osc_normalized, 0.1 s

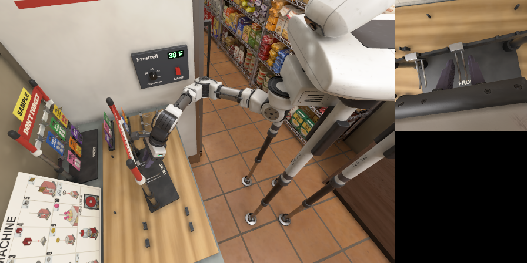R 775 221 1014, 46 28 -84, 53 -85 0, 27. Base. Camera 529 583 1683, 5 -62 -78, -100 -6 -1

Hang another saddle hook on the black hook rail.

[-0.032, -0.027, 0.056, 0.000, 0.000, 0.000, 0.27, 0.000, 0.000, 0.000]
